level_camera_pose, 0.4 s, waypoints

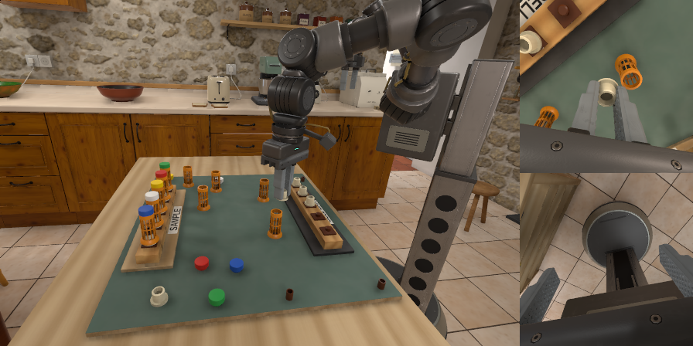R 362 78 1147, 0 100 0, 58 0 82, 110. L 63 268 542, -1 100 0, -64 -1 -77, 17. Base. Camera 1222, 2 38 92, 100 -5 0
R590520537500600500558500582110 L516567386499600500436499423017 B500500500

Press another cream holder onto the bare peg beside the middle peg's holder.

R591520537500600500558500582110 L536571387500600500436500423000 B500500499
